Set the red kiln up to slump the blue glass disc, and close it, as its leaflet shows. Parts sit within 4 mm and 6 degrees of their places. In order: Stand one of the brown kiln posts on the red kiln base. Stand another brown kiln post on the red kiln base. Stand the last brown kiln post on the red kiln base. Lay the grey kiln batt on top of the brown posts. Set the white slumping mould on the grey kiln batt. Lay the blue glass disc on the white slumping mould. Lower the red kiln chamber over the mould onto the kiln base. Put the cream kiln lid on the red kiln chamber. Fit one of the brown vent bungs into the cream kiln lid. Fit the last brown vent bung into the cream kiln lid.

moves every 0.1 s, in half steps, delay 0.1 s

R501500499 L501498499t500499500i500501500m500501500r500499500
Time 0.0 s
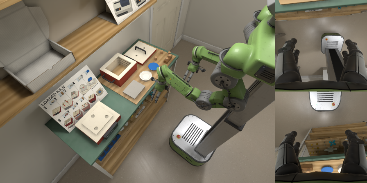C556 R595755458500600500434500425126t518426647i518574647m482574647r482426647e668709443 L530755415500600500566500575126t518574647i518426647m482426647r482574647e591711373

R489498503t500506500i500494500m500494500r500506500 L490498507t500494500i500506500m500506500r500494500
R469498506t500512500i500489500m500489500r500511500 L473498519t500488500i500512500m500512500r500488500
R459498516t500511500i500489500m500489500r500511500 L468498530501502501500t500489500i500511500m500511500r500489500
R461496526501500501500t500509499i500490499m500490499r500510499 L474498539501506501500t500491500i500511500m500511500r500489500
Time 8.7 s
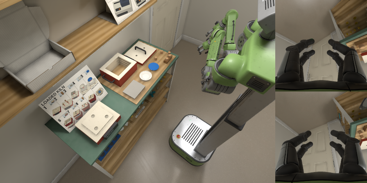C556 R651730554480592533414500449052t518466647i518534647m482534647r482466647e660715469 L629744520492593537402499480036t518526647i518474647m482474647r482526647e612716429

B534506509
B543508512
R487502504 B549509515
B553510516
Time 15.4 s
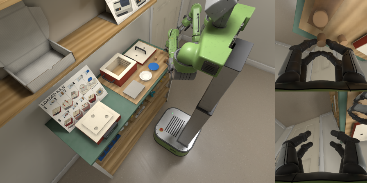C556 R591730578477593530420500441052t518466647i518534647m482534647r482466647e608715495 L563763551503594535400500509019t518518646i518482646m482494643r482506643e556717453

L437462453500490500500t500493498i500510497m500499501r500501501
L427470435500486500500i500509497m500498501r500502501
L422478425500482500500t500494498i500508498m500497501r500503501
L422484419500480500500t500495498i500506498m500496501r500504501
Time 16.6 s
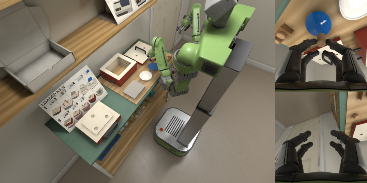C556 R591730578477593530420500441052t518466647i518534647m482534647r482466647e608715495 L514752503487594532408501462021t518518647i518482647m482489645r482512645e543733421

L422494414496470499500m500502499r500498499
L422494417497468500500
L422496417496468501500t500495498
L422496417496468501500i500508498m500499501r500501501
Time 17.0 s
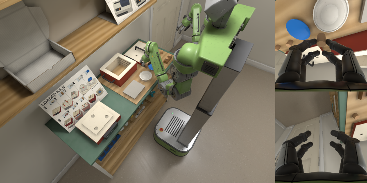C556 R591730578477593530420500441052t518466647i518534647m482534647r482466647e608715495 L500751488482594528417500445020t518518647i518482647m482490644r482510644e541734413

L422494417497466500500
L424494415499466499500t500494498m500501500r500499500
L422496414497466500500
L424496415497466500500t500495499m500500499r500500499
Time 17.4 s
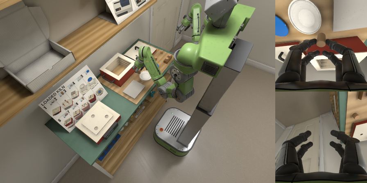C556 R591730578477593530420500441052t518466647i518534647m482534647r482466647e608715495 L484750471477595522432500427021t518518646i518481647m482490645r482510645e539733407

L422496417499466501500i500507498m500499500r500501500e483500486
L424496415499468501500t500496499m500498501r500502501e480502489
L424496415499468501500i500506498m500498501r500502501e479500490
L425494416499466501500m500498501r500502501
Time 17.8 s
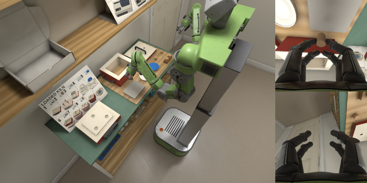C556 R591730578477593530420500441052t518466647i518534647m482534647r482466647e608715496 L467750453473595516451500413021t518518647i518482647m482489645r482511645e535733404

L424496418500466503500t500497499i500505499m500498501r500502501
L424494418500468503500i500504499m500498501r500502501
L424496415500470503500m500498500r500502500
L424496415500470503500t500498499m500498500r500502500
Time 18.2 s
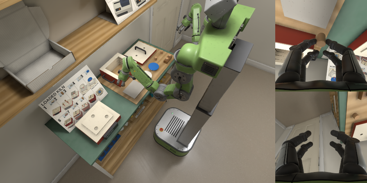C556 R591730578477593530420500441052t518466647i518534647m482534647r482466647e608715495 L449749434469595509474500403021t518518647i518481647m482486646r482514646e529732402

L425496416500470503500
L425496416500470503500t500496499i500505498m500501500r500499500
L426496415499472504500t500494498i500509497m500504499r500496499
L426496415499472504500t500492498i500511497m500506498r500494498
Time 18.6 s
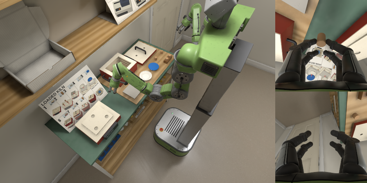C556 R591730578477593530420500441052t518466647i518534647m482534647r482466647e608715495 L436749419467594503493500400021t518518647i518482647m482487645r482513646e520730400

L426496415499474504500
L428496414500476503500t500494498i500509497m500501499r500498499
L428496414500476503500t500496498i500507497m500498500r500502500
L429498412499478501500i500506498m500496502r500504502
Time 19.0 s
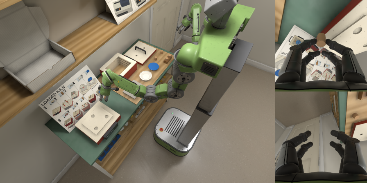C556 R591730578477593530420500441052t518466647i518534647m482534647r482466647e608715495 L420748400466594497511501401020t518518647i518482647m482490644r482510644e509726395

L429498412499480501500t500497499i500504499m500496502r500504502
L435500418499482501500t500495498i500507497m500500501r500501500
L444502426499486501500t500494498i500508497m500502499r500498499
L456502439500490503500
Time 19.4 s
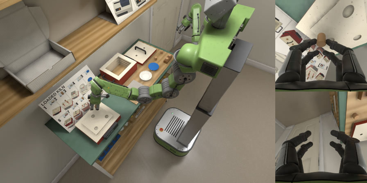C556 R590730578477593530420500441052t518466647i518534647m482534647r482466647e608715495 L407749383468594492523500403021t518518647i518482647m482488645r482512645e498720390

L469502451500492503500m500502499
L481504465499494501500i500509497m500502499r500498499
L488504478t500493498
L496502490
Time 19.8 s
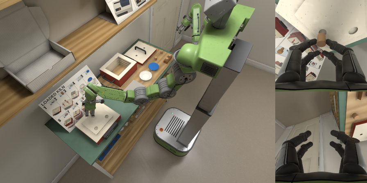C556 R591730578477593530420500441052t518466647i518534647m482534647r482466647e608715495 L401750375468594491527500404020t518518647i518482647m482490644r482510644e494717386

Lt500494498
L501498499500500503500
hold
Li500508498m500499501r500501501
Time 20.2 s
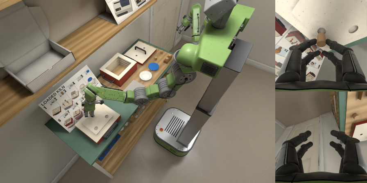C556 R590730578477593530420500441052t518466647i518534647m482534647r482466647e608715495 L401750374467594491527500404020t518518647i518482647m482491644r482510644e494718386

L503498500
Lt500495498
Li500508498m500499500r500501500
Lt500496499i500507498m500499500r500501500
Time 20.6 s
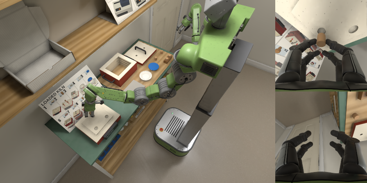C556 R590730578478593530420500441052t518466647i518534647m482534647r482466647e608715495 L401751374467594491527500404021t518518646i518482647m482489645r482511645e494718386

Lm500498500
Lm500499500
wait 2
L503498500
L504498501
hold
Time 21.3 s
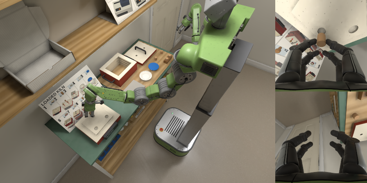C556 R590730578478593530420500441052t518466647i518534647m482534647r482466647e608715495 L401751374467594491527500404021t518519647i518482647m482488645r482512645e495718386

hold
hold
L503510500
L506522500500500497500
L506526500
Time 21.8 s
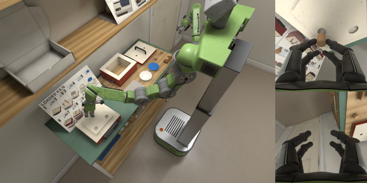C556 R591730578477593530420500441052t518466647i518534647m482534647r482466647e608715495 L402753375468594491527500404021t518519647i518482647m482488645r482512645e495719386

L503522500
L503520500
L503516500
L503508500
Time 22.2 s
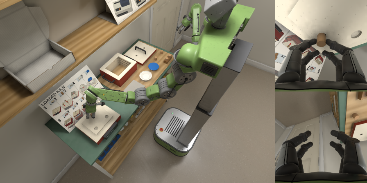C556 R590730578478593530420500441052t518466647i518534647m482534647r482466647e608715495 L402757375468594491527500404021t518519647i518482647m482488645r482512645e496720386

hold
hold
Lt500498499i500503499
Lt500499500i500501500
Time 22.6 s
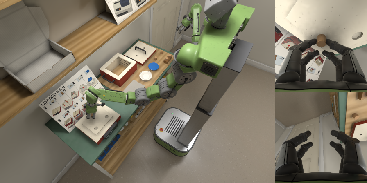C556 R591730578477593530420500441052t518466647i518534647m482534647r482466647e608715495 L402758375468594491527500404021t518519647i518482647m482488645r482512645e496720386

Lt500501500i500499500m500499500r500501500
Lt500502500i500498500m500498500r500502500
Lt500502500i500497500m500497500r500503500
Lt500503500i500497500m500496500r500504500
L501498499t500506500i500493500m500490501r500511501
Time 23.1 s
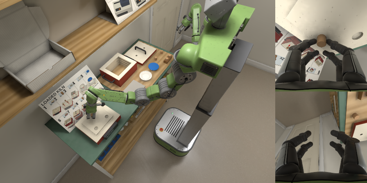C556 R591730578477593530420500441052t518466647i518534647m482534647r482466647e608715495 L402758375468594491527500404026t518521647i518479647m482486645r482514645e496720386

Lm500490501r500511501
Lm500491501r500509501
Lm500495501
Lr500502501
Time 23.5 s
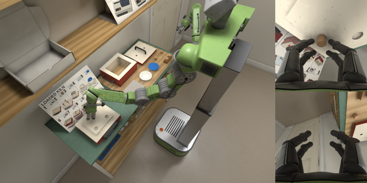C556 R591730578477593530420500441052t518466647i518534647m482534647r482466647e608715495 L402758375468594491527500404038t518527647i518473647m482476646r482525646e496720386

hold
Li500501499
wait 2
L503478500
L504458501
L512454511
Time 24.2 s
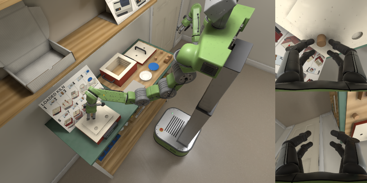C556 R590730578478593530420500441052t518466647i518534647m482534647r482466647e608715495 L402755375468594491528500404037t518527647i518474646m482474646r482526647e495719386

L523466525500504500500
L540476545500508500500
L552484561500510500500
L564490575500514500500
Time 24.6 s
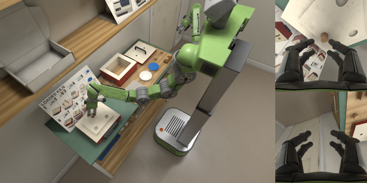C556 R590730578478593530420500441052t518466647i518534647m482534647r482466647e608715495 L407749381467594492524500403037t518527647i518474646m482474646r482526647e500721390

L571492585500518500500
L574494591500522500500
L574496591500522500500
L574498591501524499500
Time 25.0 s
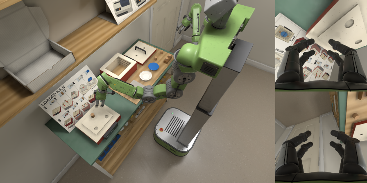C556 R591730578478593530420500441052t518466647i518534647m482534647r482466647e608715495 L421747399465593496511500401037t518527647i518474646m482474646r482526647e512726396

L572500592501526499500e550518520
L571500591503526500500e547518518
L571502591501528501500e546516516
L574500591500530500500e544510515
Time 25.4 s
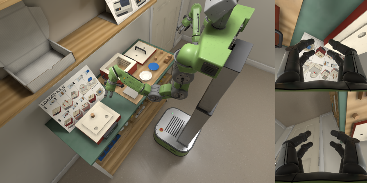C556 R591730578478593530420500441052t518466647i518534647m482534647r482466647e608715496 L436747419464593503493500400037t518527647i518474646m482474646r482526647e523730400

L574502591500530500500e541508512
L572502589503530500500e537508511
L572504589503532500500e533508509
L571504591503532500500e528506511
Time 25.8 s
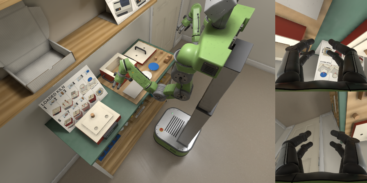C556 R591730578478593530420500441052t518466647i518534647m482534647r482466647e608715496 L451747438464593510472500404037t518527647i518474646m482474646r482526647e531732402

L571504591503534500500e526504511
L574504591501534499500e521504512
L574504591503534500500e517504514
Re500498500 L572504589503534500500e513506518
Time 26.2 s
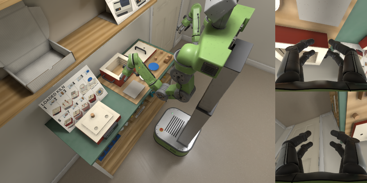C556 R591730578478593530420500441052t518466647i518534647m482534647r482466647e608715496 L465748457467592519451500413037t518527647i518474646m482474646r482526647e536733405

L572504589503534500500
L572504589501534501500
L572504586501534501500
L572504586503534500500
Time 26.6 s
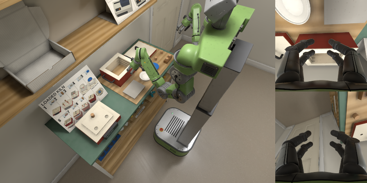C556 R591730578478593530420500441052t518466647i518534647m482534647r482466647e608715495 L480749477471592526432499427037t518527647i518474646m482474646r482526647e538733409

L574504588504534499500
L572504586503532500500
L572506586503532500500
L572508586503532500500
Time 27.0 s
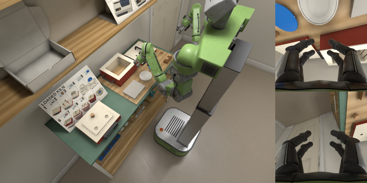C556 R591730578478593530420500441052t518466647i518534647m482534647r482466647e608715495 L495750496477592533416499445037t518527647i518474646m482474646r482526647e540732417

L574508588504532499500
L572508586503530500500
L572508586503528500500
L572510586503528500500
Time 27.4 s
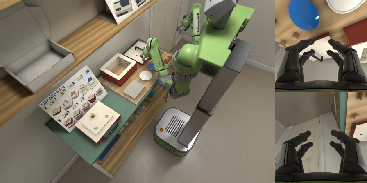C556 R591730578478593530420500441052t518466647i518534647m482534647r482466647e608715495 L511752515485591538406500465037t518527647i518474646m482474646r482526647e541730427

L572512586504526499500
L571514585504526499500
L571516585503524500500
L571518585503522500500
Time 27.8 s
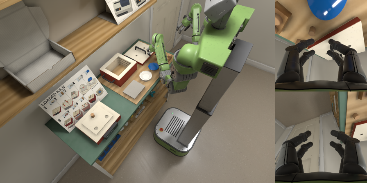C556 R591730578478593530420500441052t518466647i518534647m482534647r482466647e608715495 L526755533493591541402500483037t518527647i518474646m482474646r482526647e544725438

L569520584503520500500
L564520575503516500500
L558520564503514500500
L546518547503510500500
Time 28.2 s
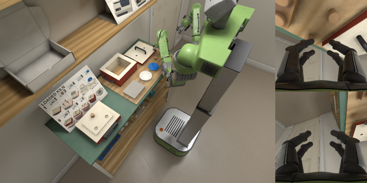C556 R591730578478593530420500441052t518466647i518534647m482534647r482466647e608715495 L540760550498591542400500496037t518527647i518474646m482474646r482526647e547719450

L535516533503508500500
L520514519
L513510510
hold
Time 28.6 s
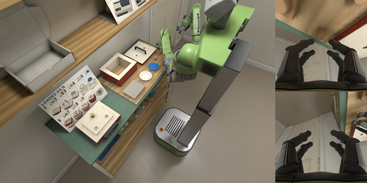C556 R591730578477593530420500441052t518466647i518534647m482534647r482466647e608715495 L547763557500591542400500500037t518527647i518474646m482474646r482526647e549716454

hold
hold
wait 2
L499498496
hold
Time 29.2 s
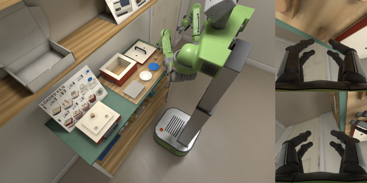C556 R591730578477593530420500441052t518466647i518534647m482534647r482466647e608715495 L547764558500590543400500500037t518527647i518474646m482474646r482526647e549716454

L499498496
hold
hold
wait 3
L501514499500502500500
